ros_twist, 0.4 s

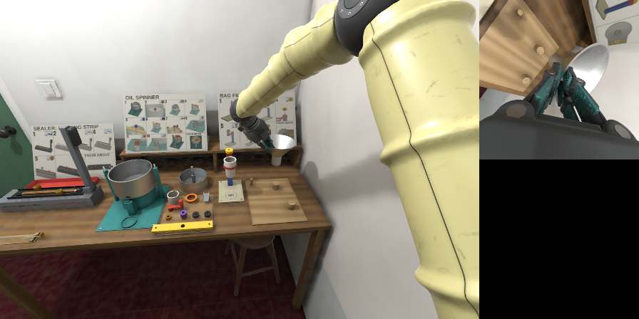R 902 -110 261, 35 -48 -80, 47 -65 60, 7. Camera 140 0 666, 85 1 -52, 1 -100 0

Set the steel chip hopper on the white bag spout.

twist: {linear: {x: -0.043, y: 0.158, z: 0.150}, angular: {x: 0.00, y: 0.00, z: 0.00}}
gripper: {position: 0.000}
